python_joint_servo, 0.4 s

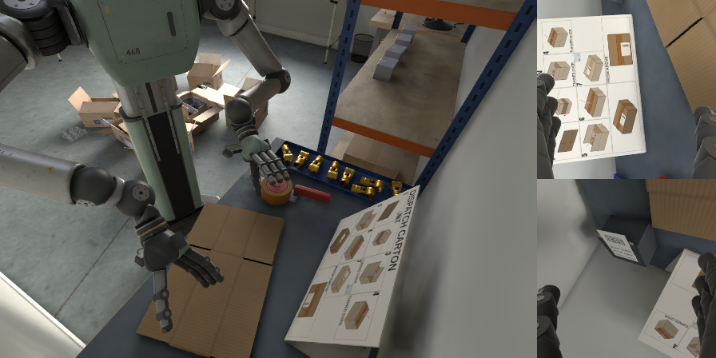R joints 73 49 -97 104 -22 -49 -18, 694 -200 188, 80 5 -60, -41 77 -49, 126, tips 0 -75 145, 23 74 147, 0 74 147, -23 74 147. L joints 13 38 -59 129 43 -61 26, 532 109 195, 84 -14 -52, -54 -6 -84, 126, tips 0 76 145, 23 -74 147, 0 -74 147, -23 -74 147. Torso joints 805. Base. Camera 957 -221 776, -55 43 -72, 59 81 4
right.servo_j([1.269, 0.853, -1.685, 1.807, -0.377, -0.847, -0.308])
right.gripper.move(0.126)
right.move_thumb(0.000, -0.075, 0.145)
right.move_index(0.023, 0.074, 0.147)
right.move_middle(0.000, 0.074, 0.147)
right.move_ring(-0.023, 0.074, 0.147)
left.servo_j([0.229, 0.665, -1.035, 2.248, 0.744, -1.070, 0.457])
left.gripper.move(0.126)
left.move_thumb(0.000, 0.076, 0.145)
left.move_index(0.023, -0.074, 0.147)
left.move_middle(0.000, -0.074, 0.147)
left.move_ring(-0.023, -0.074, 0.147)
torso.move(0.805)
base.move(0.000, 0.000, 0.000)

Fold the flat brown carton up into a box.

right.servo_j([1.273, 0.839, -1.598, 1.500, -0.688, -0.210, -0.216])
left.servo_j([0.272, 0.557, -1.300, 2.181, 1.136, -1.097, -0.247])
torso.move(0.804)
